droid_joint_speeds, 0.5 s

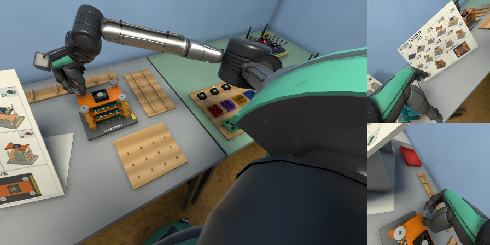R joints 72 48 -64 101 55 -66 30, 580 -144 121, 1 0 -100, 94 35 1, 16, tips 15 31 124, 24 62 126, 6 61 125, -10 42 56, -22 41 51. L joints 59 116 -50 126 115 -48 -17, 383 372 213, 0 0 -100, -88 48 0, 96, tips 15 12 123, 21 -106 124, 4 -106 125, -13 -107 122, -28 -104 102. Torso joints 238. Base. Head -46 46. Camera 112 -57 484, 38 -50 -78, -71 -70 9

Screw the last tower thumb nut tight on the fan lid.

[0.10, -0.26, 0.14, -0.82, 1.34, -0.29, -2.54, 0.75, 0.001, -0.008, 0.001, 0.000, 0.012, 0.000, 0.000, 0.009, 0.000, 0.000, -0.003, 0.002, 0.000, 0.000, 0.000, 0.00, 0.00, 0.00, 0.00, 0.00, 0.00, 0.00, 0.00, 0.000, 0.000, 0.000, 0.000, 0.000, 0.000, 0.000, 0.000, 0.000, 0.000, 0.000, 0.000, 0.000, 0.000, 0.000, -0.001, 0.000, 0.000, 0.000, 0.00, 0.00]
